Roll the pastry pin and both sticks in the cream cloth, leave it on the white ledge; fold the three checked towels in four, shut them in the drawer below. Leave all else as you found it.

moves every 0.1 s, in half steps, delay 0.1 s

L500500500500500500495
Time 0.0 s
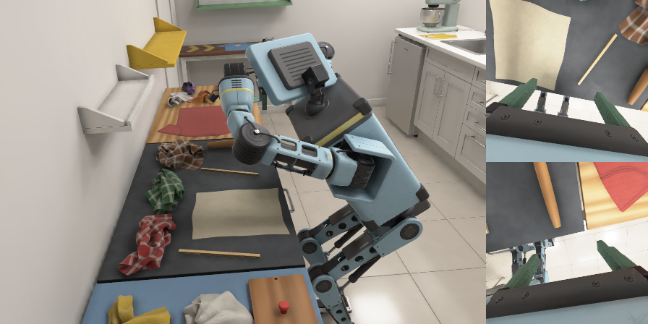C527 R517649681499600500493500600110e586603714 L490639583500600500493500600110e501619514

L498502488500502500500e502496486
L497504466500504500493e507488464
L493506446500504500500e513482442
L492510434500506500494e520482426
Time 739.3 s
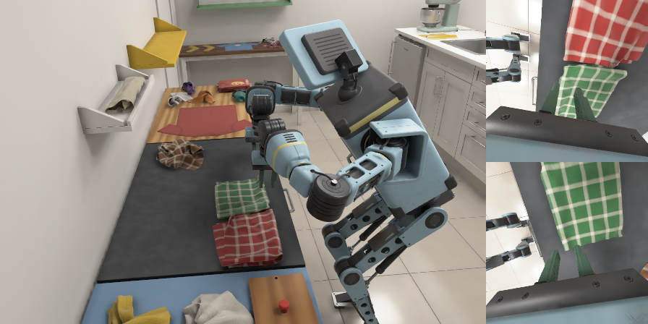C527 R509671585494599487401493493029e518630667 L514671541493599512400494493029e550637466

hold
hold
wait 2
B500499500
B501496500
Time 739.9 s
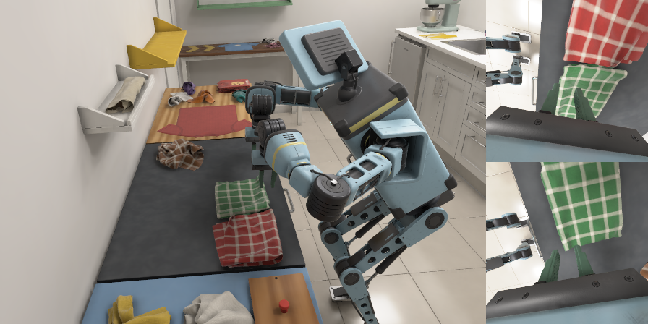C527 R509671585494599487401493493029e518630667 L514671541493599512400493493029e550637466

B502491500
B503486500
B504481500
B505477500
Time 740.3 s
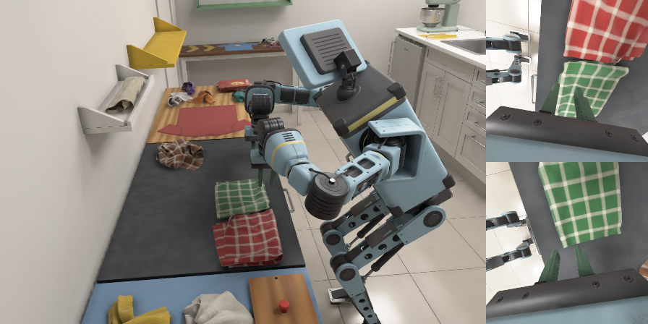C527 R508671589494599487401493493029e516630673 L512671546493599512400493493029e548637472

B506474500
B506471500
B507468500
B508466499
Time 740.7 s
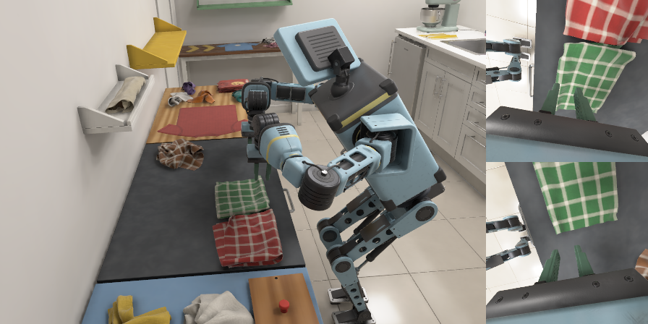C527 R505671601494599487401493493029e513630685 L509671557493599512400493493029e544637484

B508464499
B508464500
B508464500
B508464500
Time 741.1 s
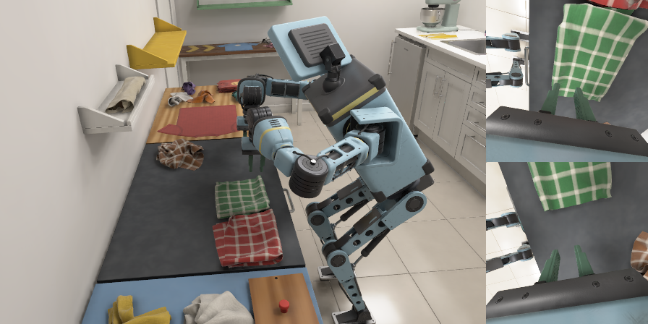C527 R500671617494599487401493493029e508630701 L504671573493599512400493493029e539637500

B508465500
B507467500
B506470500
R502500498 B506473500
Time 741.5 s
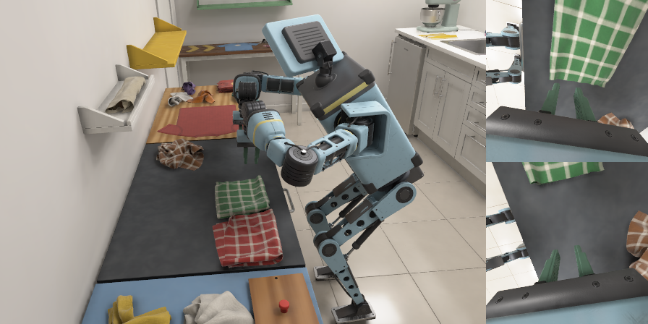C527 R496671633494599487401493493029e504630716 L500671589493599512400493493029e535637515

B506476500
B505479500
B503483500
B502488500
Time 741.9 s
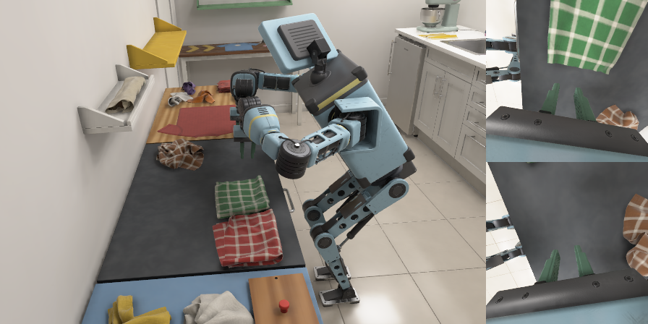C527 R493671643494599487401493493029e501630725 L497671599493599512400493493029e533637524

B502493500
hold
hold
hold
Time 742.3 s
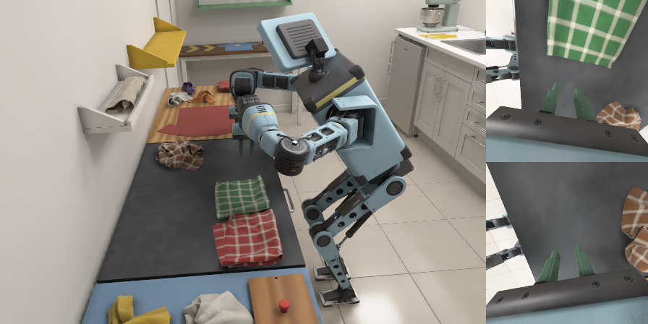C527 R492671645494599487401493493029e501630727 L496671601493599512400493493029e532637526

hold
hold
hold
hold
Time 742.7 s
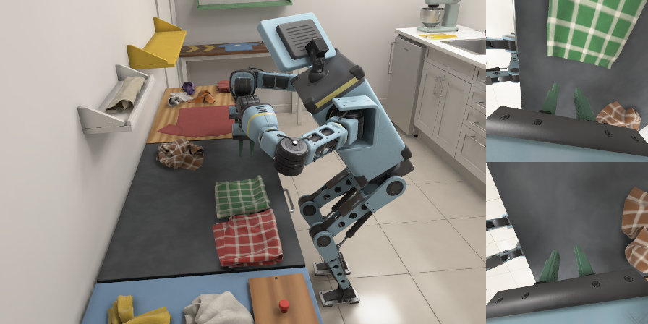C527 R492671645494599487401493493029e501630727 L496671601493599512400493493029e532637526

R500500502500502500500 L500500500500502500500
R492500508500514498500 L494500502498512500500
R484498514502526498500 L486502504496524500500
R477498521502532498500 L480504505496528500500
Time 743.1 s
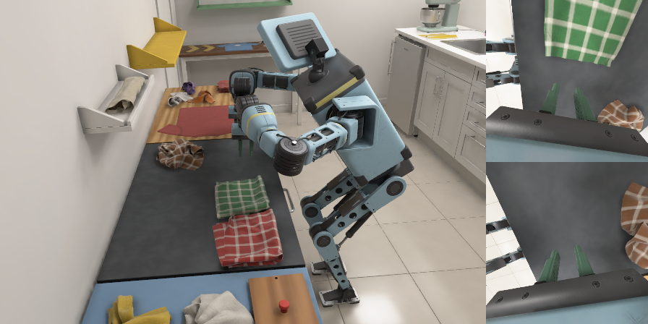C527 R490671646494599488400494503029e501630728 L495671601494599511400493503029e531637527

R471498525500534498500 L476504505498528500503
R467498529500534496500 L472502507496528500500
R465496533502532496503 L470502507496528500500
R461496537502532498500 L466504509496528502500
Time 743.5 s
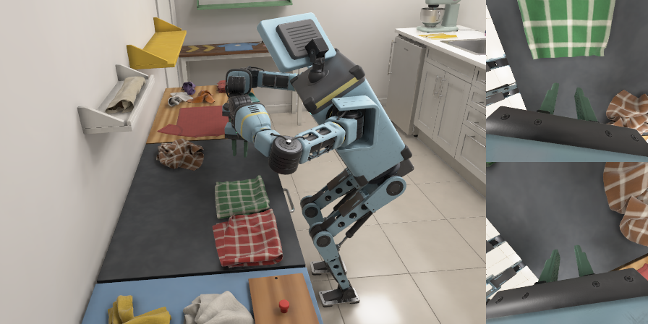C527 R483670653494599491404497528032e502630731 L488672603496599510403494524032e527637531

R457496537502534498500 L464504509496528502500
R455496539502534496500 L462504509496528500500
R455496541502532496500e506490516 L460504509496528500500
R455496541502532498500 L460504511496528500500
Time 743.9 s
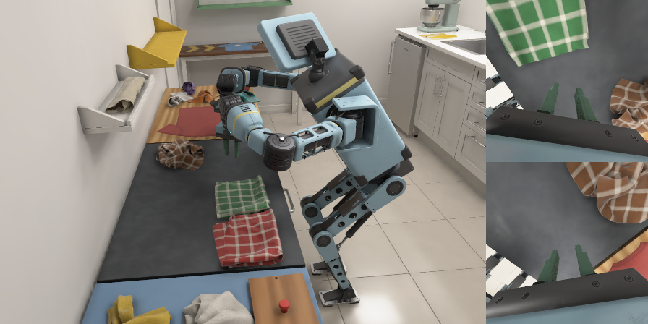C527 R474669662495600494414499552032e503629735 L480673605498600508411495545032e522637537

R455496541502532498503 L460504511498528502503
R455498541502532498500 L460506509498528502500
R455496541500534498500 L460504509496528500500
R457496539500534498500 L462502509496530500500
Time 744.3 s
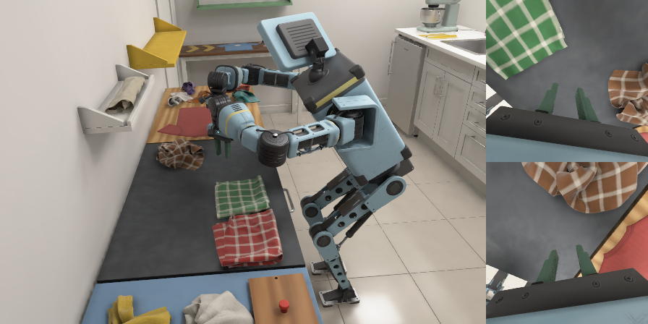C527 R463668670496600496430500572035e504629737 L471674607499600506423496563035e518637544

R459496537502532498500 L464504509496530502500
R463496533502532498500 L466504507496528502500
R467496529502532498503 L470502507496528500500
R471496527502532498500 L474502507496528500503
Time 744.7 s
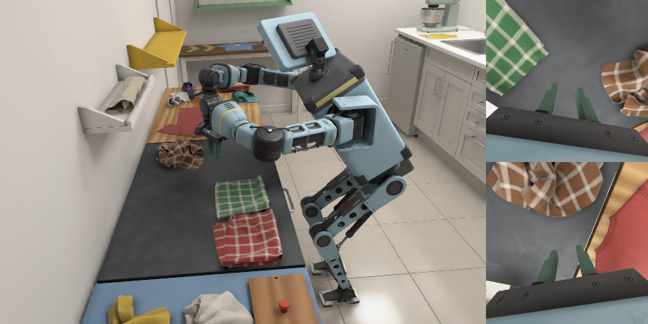C527 R455668678497600498450500587038e504628737 L464674609500600503439498579035e515636551

R475498523502532498500 L478504505496528502500
R482498518502534498500e498492494 L482502504498528502500
R486498512502532498500e498488492 L486500502498526500500
R492498506500518498500 L494500502498516500500
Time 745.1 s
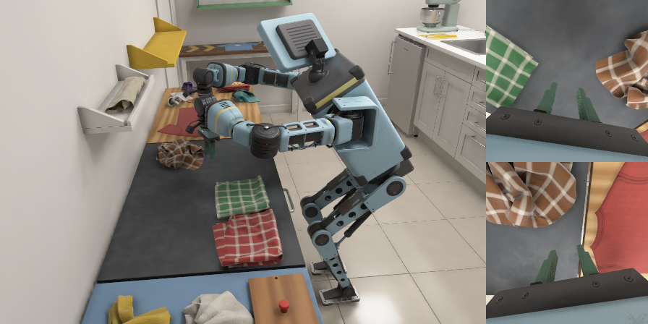C527 R451667682500600500474500596038e503627736 L460675610500600501457500590038e513635555

R498498502
L500502500
hold
hold
B503505500
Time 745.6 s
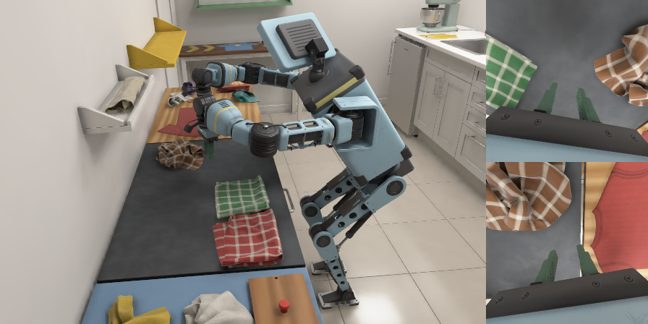C527 R450667683500600499476501597038e503627736 L459675611500600500459500591038e513635556

B508513500
R498502496502500500500 B514521500
B517526500
B518528500
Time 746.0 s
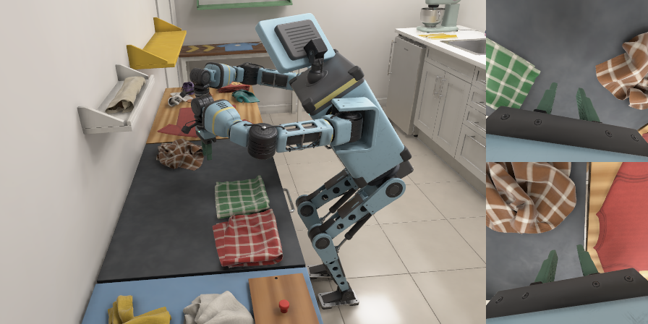C527 R447667676500600500476500597038e499627727 L455675604500600500459500591038e508635547

B517525500
B513520500
B508512500
hold
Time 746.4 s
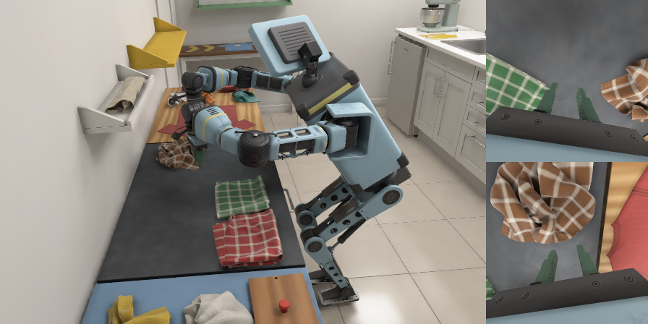C527 R440668665500600500476500597038e493627718 L449675593500600501459500591038e503635538

R502498504
hold
hold
hold
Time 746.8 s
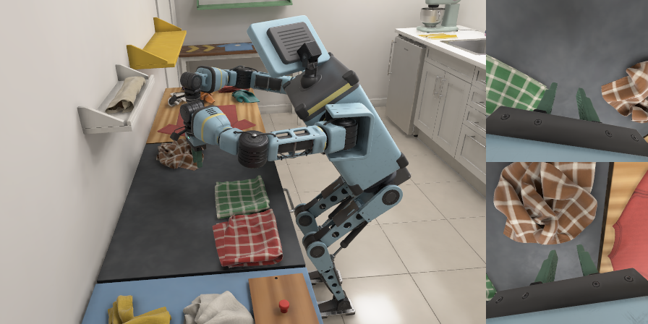C527 R440667665500600500476500597038e493626718 L449675593500600500459500591038e503635538

hold
hold
R500500496500514500500 L506498496500498500500
R498500492500528500500 L512498490500496500500
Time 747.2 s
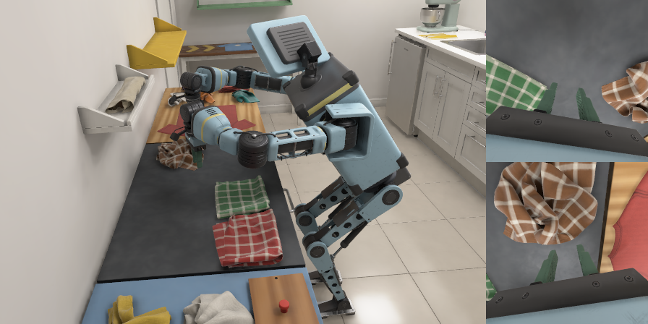C527 R440667665500600500477500597038e493627718 L449675593500600500459500591038e503635537

R498502488500534500500 L516498484500494500500
R498502486500534502500 L518496482
R498502484500534502500 L522496483500496500500
R498502484500534500500 L524496483500494500500
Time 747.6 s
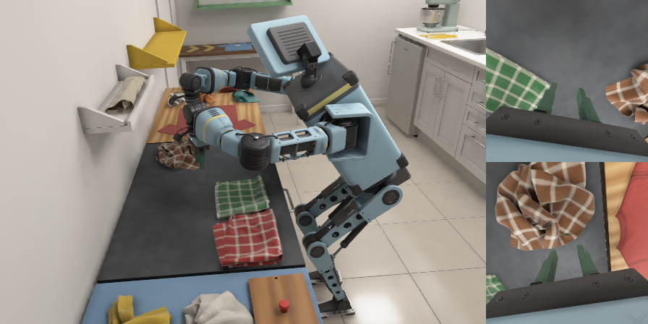C527 R440668662500600500503500600038e492627715 L453674589500600500456500590038e505635532

R498502482500532500500 L524496481
R498504480500532502500 L525494479500496498500
R499504478500534502500e496494484 L527494477500494500500e517488470
R499504478500534500500 L529494477500494500500e521478467
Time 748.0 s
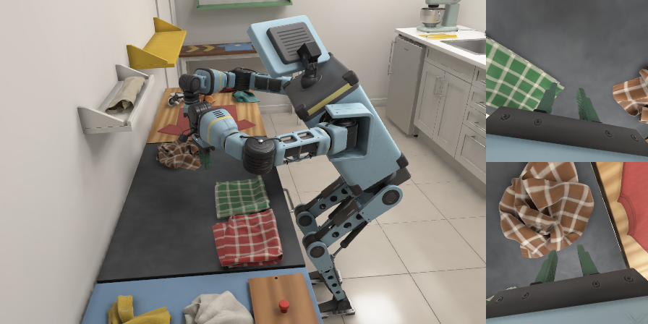C527 R439668658500600500528500596038e492627712 L458673585500600500453500588038e509634526

R499502476500532500500 L531494477500496500500e519484470
R499506476500532502500 L529496479500496498500e519494472
R497506476500534502500 L527494479500494498500
R497504476500534500500 L527494479500494500500
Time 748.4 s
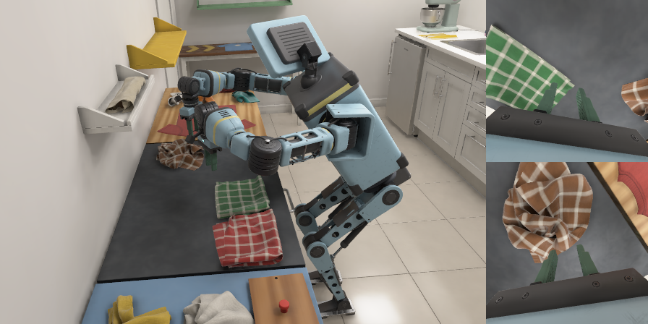C527 R439669653500600500552500586038e491627707 L465672580500600500449500586038e513632519

R497504476500532500500 L526494481500496500500
R499506476500532502500 L524494483500496500500
R499506476500532502500 L522494487500496500500
R497506476500532500500 L520496489500496498500
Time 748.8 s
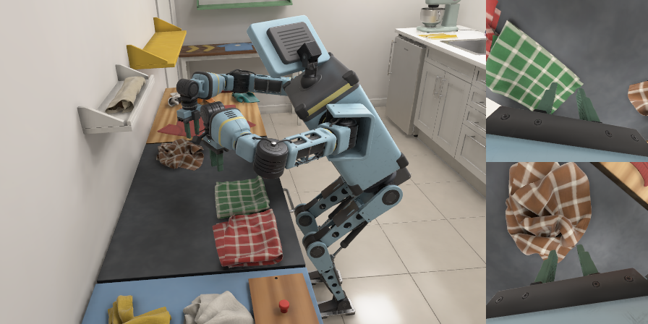C527 R438670647500600500572500570038e490627702 L470670575499600500446500584038e517632514

R497506478500534500500 L518496488500494498500
R499506478500534502500 L516496492500496500500
R499506476500532502500 L516494492500498500500
R497508474500532502500e499498474 L516494494500498500500
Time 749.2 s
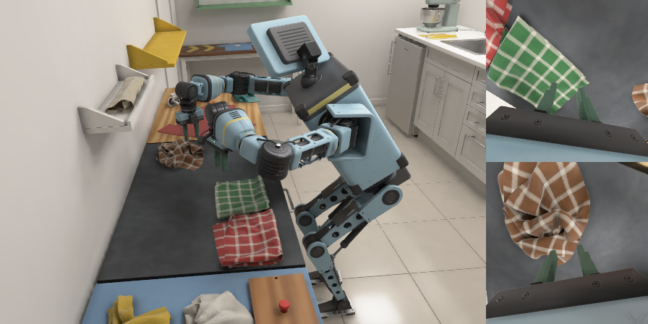C527 R438672641500600500589500546038e489628697 L475669573500600500443500582038e519632511

R497508472500534502500e499498472 L514494492500496500500
R497508472500534500500e501502470 L516494492
R497510472500532500500e501502468 L516494494500498500500
R497512472500532502500e501502470 L514494494500498500500
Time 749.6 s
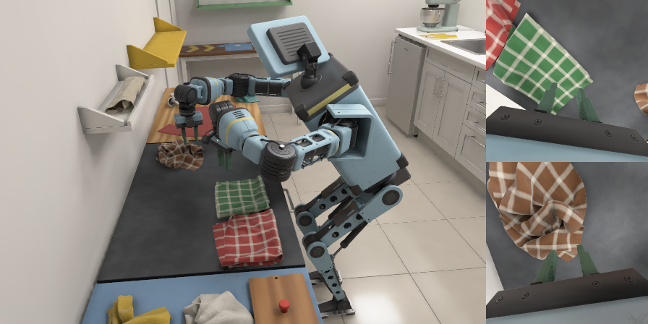C527 R437674635500600500598500522038e489628690 L478668572500600500442500581038e521632509

R497512472500532502500 L512494494500496500500
R497512472500534502500 L514496494
R499514474500534500500 L514496496500498500500
R499514476500532500500 L510494496500496500500
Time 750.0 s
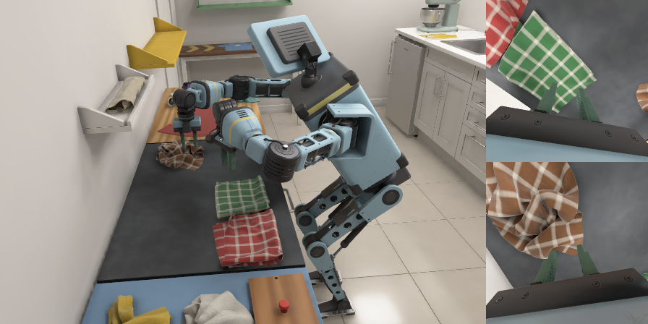C527 R436676630500600500600500499038e490629683 L481667570500600500440500580038e523631507

R497514478500532502500 L508496496
R496516480500532502500 L508498496500498500500
R498518482500532502500 L506498498500496500500
R498518486500532502500 L504498500
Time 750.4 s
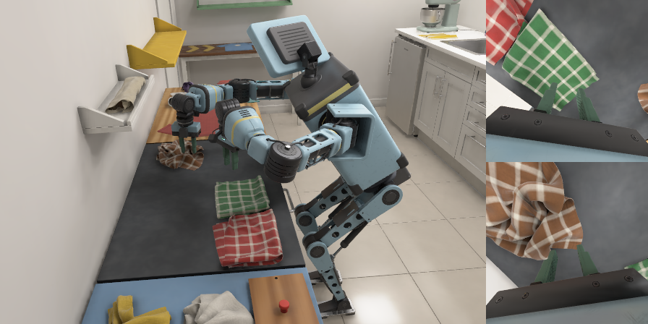C527 R436680624500600500596500471038e491631678 L483666570500600500438500578038e524631506

R498522490500524500500
R498526494500514500500
R498528496
R500526496 L500500500
